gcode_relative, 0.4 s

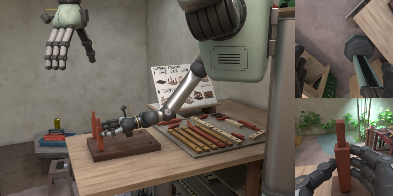R 612 -30 123, 71 69 -15, 70 -72 1, 19, tips 0 -19 144, 23 17 147, 0 17 147, -23 17 147. L 429 316 485, 0 0 -100, 0 -100 0, 126, tips 0 76 145, 23 -74 147, 0 -74 147, -23 -74 147. Base. Camera -80 901 559, 43 -87 -24, -90 -44 -3

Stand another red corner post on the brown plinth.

T1 G91 G1 X-0.8 Y0.3 Z-8.9 A0.0 B0.0 C0.0 S3.9
T1 M100 (thumb) 0.0 -1.1 1.1
